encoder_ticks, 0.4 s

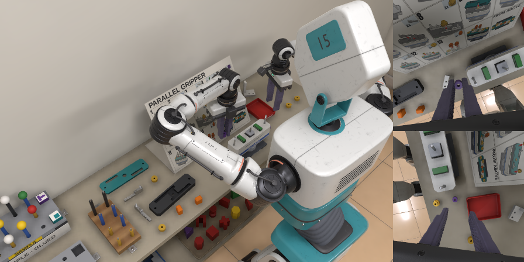R joints 100 46 -91 113 -81 93 -7, 409 -180 982, -1 0 -100, 96 -27 -1, 47. L joints 117 30 -106 112 111 -80 67, 387 94 1003, 1 0 -100, -18 -98 0, 17. Torso joints 360. Base. Camera -320 747 2070, 54 -40 -74, -60 -80 0
3183,2569,1012,3333,1126,3105,1966,47,3379,2389,844,3325,3306,1139,2809,17,360,0,0,2048

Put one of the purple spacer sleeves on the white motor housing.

3183,2569,1012,3333,1126,3104,1966,47,3407,2332,877,3316,3351,1134,2857,0,360,0,0,2048
